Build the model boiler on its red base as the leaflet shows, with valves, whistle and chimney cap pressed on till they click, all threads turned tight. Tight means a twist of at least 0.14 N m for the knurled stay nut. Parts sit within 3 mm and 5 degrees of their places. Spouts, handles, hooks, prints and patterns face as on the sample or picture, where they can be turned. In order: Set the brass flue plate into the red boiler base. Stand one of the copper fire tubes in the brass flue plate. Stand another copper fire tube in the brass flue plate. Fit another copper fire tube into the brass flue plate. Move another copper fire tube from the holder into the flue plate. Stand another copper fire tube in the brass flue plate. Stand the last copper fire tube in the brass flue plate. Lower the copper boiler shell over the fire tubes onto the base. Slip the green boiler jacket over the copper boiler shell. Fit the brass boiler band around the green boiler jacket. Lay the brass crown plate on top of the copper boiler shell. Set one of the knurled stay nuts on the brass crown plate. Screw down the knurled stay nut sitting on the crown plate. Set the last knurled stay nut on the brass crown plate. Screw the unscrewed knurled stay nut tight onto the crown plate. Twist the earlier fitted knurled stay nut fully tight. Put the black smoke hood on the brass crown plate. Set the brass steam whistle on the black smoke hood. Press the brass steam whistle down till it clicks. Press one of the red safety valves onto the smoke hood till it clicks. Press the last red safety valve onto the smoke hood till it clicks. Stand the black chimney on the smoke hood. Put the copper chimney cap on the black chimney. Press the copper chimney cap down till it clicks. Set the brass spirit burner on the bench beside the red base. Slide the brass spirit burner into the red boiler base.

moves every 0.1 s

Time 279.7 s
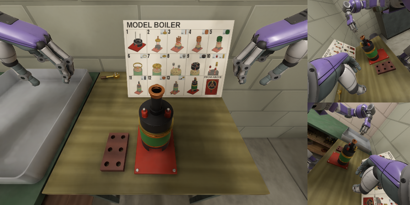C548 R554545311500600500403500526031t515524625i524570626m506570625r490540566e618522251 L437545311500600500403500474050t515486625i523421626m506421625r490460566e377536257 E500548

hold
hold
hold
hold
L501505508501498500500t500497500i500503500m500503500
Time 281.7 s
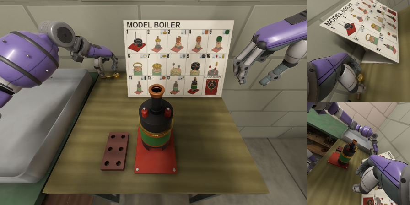C548 R554545311500600500403500526031t515524625i524570626m506570625r490540566e618521251 L446584377494598517430508429043t515482624i523425626m506424625r490460566e403552286 E500548

L506520536504491502500
L504518530503492501500
L502513520503495501500
L501511512502497501500
L501506505
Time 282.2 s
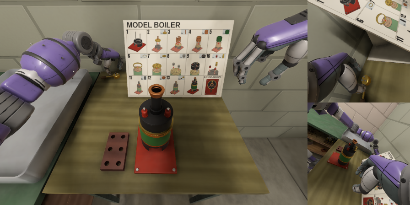C548 R554545311500600500403500526031t515524625i524570626m506570625r490540566e618521251 L447592390490597521438510422043t515482624i523425626m506424625r490460566e415553292 E500548

hold
hold
hold
L499508500
L499515501
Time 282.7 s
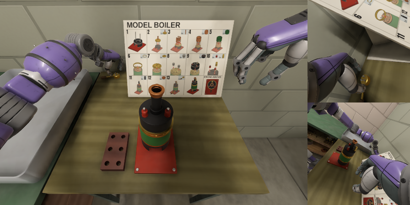C548 R554545311500600500403500526031t515524625i524570626m506570625r490540566e618522251 L447595390490597521438510422043t515482624i523425626m506424625r490460566e415554292 E500548

L500517500
L501513500
L500508500
L500503500t500497500i500503500m500502500
Lt500495500i500506500m500505500
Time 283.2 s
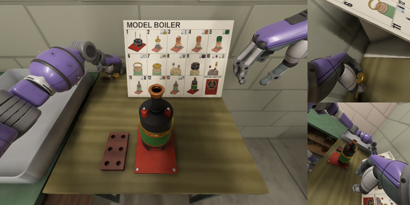C548 R554545311500600500403500526031t515524625i524570626m506570625r490540566e618521251 L448599390490597521438510422040t515481624i523426626m506425625r490460566e416556292 E500548

L500500500500501500500t500495500
Lt500496500i500506500m500505500
Lt500496500i500506500m500505500
Lt500496500i500506500m500505500
Lt500501500i500501500m500505500
